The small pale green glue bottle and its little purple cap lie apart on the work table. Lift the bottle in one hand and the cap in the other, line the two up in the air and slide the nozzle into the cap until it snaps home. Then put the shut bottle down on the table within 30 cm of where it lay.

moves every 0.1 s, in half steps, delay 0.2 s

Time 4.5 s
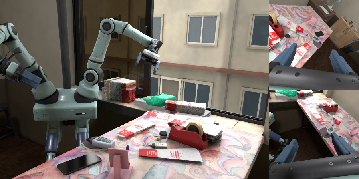C514 R396559509583552519544461419094e335506568 L515548562474545415408460508094e461494620

hold
R500496500 L500496500
R500484500e497484499 L500484500e500484506
R499466498e495466498 L499466498e502466510
R501446497e493448499 L501448497e502450510
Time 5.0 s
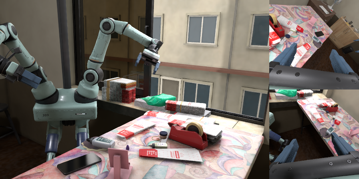C514 R396559509583552519544461419094e335506568 L515548562474545415409460508094e461494620

R500434496e493442499 L500436496e499444509
R500434496e493440499 L501434497e499444507
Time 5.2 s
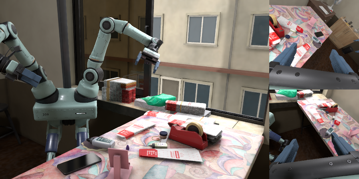C514 R396556509583552519544461419094e334504568 L515545562474544414409460508094e461492621

R499440498e495438498 L501440497e500444504
R501446497498500501500e496436495 L501446497498500501500e502444499
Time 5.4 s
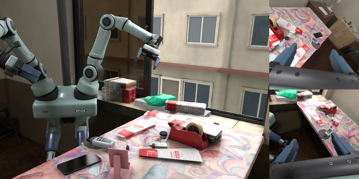C514 R396551508583552519544461419094e334499568 L515540561473545415409460508094e461487622

R501450497e497434493 L501450497e503444497
R501450497e495434493 L501450497e503442497
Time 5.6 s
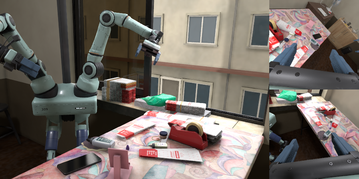C514 R396545508583552519544461419094e333493568 L515534561474545415408460508094e461482622

R499452498e494434491 L500454500e502444495
R498456501e494434491 L498456501e502446495
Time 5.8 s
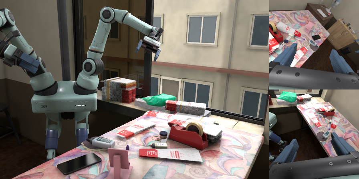C514 R396540508583553519544460419094e333488567 L515529561474544414409460508094e461477622

R499468503502500499500e496436489 L499468503502500499500e503448492
R499486507e494454491 L500482504e503464497
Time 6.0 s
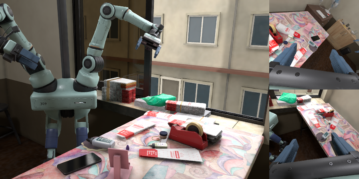C514 R396536508583553519544460419094e332482567 L515525561473544414409460508094e461472622

L500496504
hold
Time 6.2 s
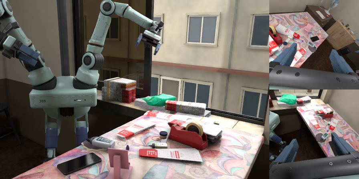C514 R396532508583553519544460419094e332476566 L515521561474544414409460508094e462468621

hold
hold
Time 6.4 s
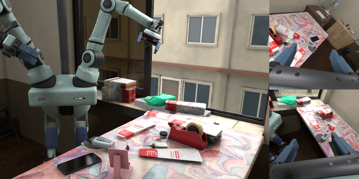C514 R396532508583552519543461419094e331473565 L515521561474544414408460508094e462465621

hold
R522512489503506501500 L502510482504506494500
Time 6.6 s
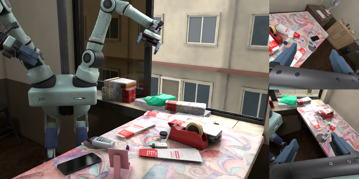C514 R395533509583552519543461419094e331473565 L515521562474545414409460507094e462466621

R542528486505514502500 L503524475508510488500
R572548482510524503500 L504540466512518480500
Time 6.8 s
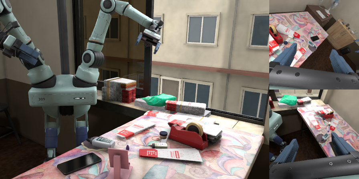C514 R395532509583552519543461419094e331473565 L515521562474544414408460508094e462466621

R592560476510530504500 L506550457513522473500
R605568471513534506500 L507558448516526470500
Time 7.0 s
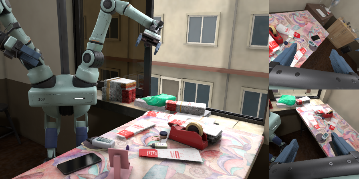C514 R398534508583553517541462417094e332473564 L515523560473547416408463509094e463466620

R608572468513538506500 L507560441517526467500
R608574468513538506500 L507560443517528467500
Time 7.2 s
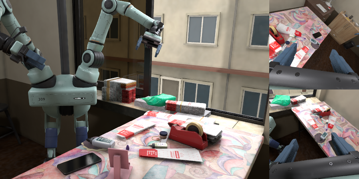C514 R406539506584553512534465413094e334474562 L515527557471552420406469514094e465466619

R607574470513540506500 L506560446517528467460
R607574470513538506500 L509560447517528467460
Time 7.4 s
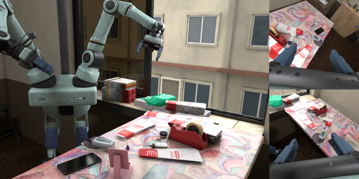C514 R415545503584554505525470408094e338476558 L516532552470559425405478521094e468467616

R608574470513538506460 L508560445517526467466
R608574468511538506460 L510560444517526467500
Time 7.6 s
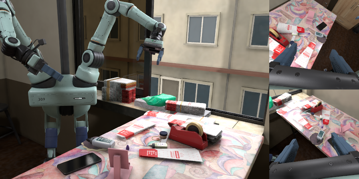C514 R425552500583555498515474405094e342478554 L516538547470566431405486528080e471468613

R606574469511540506460 L508560445517526467500
R606574469511540506480 L510560444517528467500
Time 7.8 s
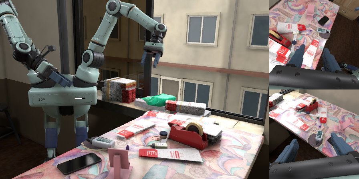C514 R434558498582557491505478403077e347481549 L517543542471572437407494535046e473470610

R604572469512538504500 L511558446515526468500
R590564477510532504500e540582439 L509550453513522473500
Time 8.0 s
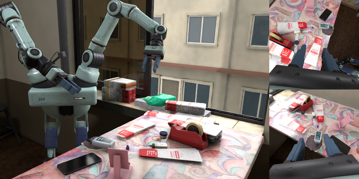C514 R443565495579559484494482402046e353485545 L518549537474578443410501543046e476471607

R572554482510526504500e508596434 L507540463511518478500
R558540483508522503500e502592441 L505532470510516481500
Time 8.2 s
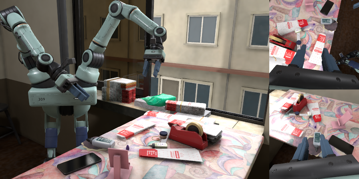C514 R453572492576561477483485403034e359490540 L518554532477583449414507551046e478473603

R559536476507524501500e520586453 L504532468510516481500
R575546472507528501500e559580470 L510542460512520476500
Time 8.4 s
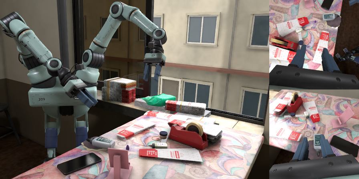C514 R460577491573563473475488404034e361498534 L519558529480586453418511556046e479475600

R594564471510532503500 L513552452515522473500
R605572473512536504500 L512556450516524470500
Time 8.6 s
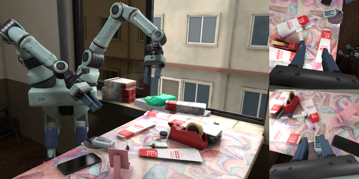C514 R464580489571564470469490406034e362506530 L519560526483588457422514560046e480476597

R605574473512538504500 L511550452514524471500
R595576473513538506500 L508538460512520476500
